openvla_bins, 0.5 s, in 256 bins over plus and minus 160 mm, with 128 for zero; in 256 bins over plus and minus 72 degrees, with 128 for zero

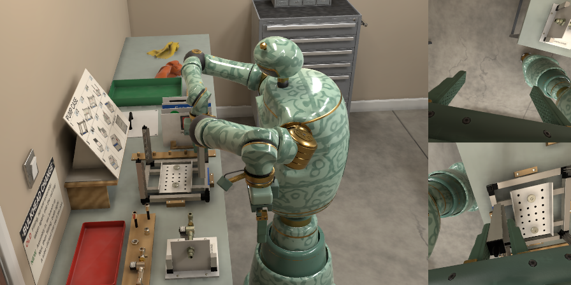R -50 23 1847, 2 85 52, -100 3 -2, 27. L 107 190 1218, 3 85 52, -5 -52 85, 110. Base. Camera 1187, -3 -85 -52

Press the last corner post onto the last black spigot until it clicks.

138 146 99 128 128 128 0 128 128 128 128 128 128 255 128 128 128
